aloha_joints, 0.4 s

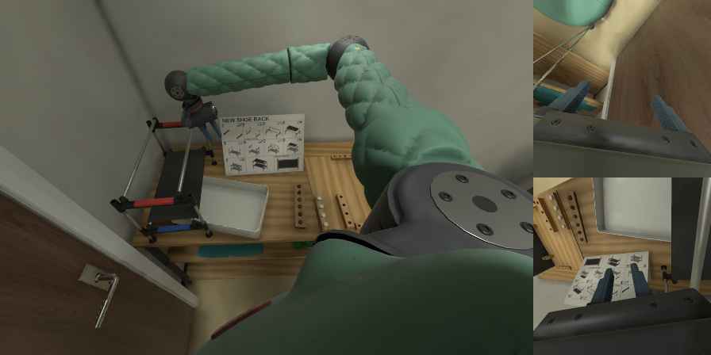R joints 87 47 -97 103 85 -101 88, 741 -285 1142, -18 -28 -94, 50 80 -33, 30. L joints -57 34 -15 122 -18 -34 38, 155 299 696, 49 -6 -87, 21 98 5, 110. Torso joints 893. Base. Head -38 50. Camera 118 -48 1648, 50 -40 -77, -62 -79 0
[-0.998, 0.594, -0.260, 2.133, -0.319, -0.599, 0.657, 1.00, 1.516, 0.823, -1.688, 1.789, 1.488, -1.758, 1.536, 0.28, 0.893, 0.000, 0.000, 0.000, -0.667, 0.870]

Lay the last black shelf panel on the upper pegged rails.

[-0.989, 0.589, -0.265, 2.117, -0.319, -0.593, 0.657, 1.00, 1.487, 1.016, -1.693, 1.932, 1.441, -1.698, 1.502, 0.28, 0.900, 0.000, 0.000, 0.000, -0.664, 0.869]
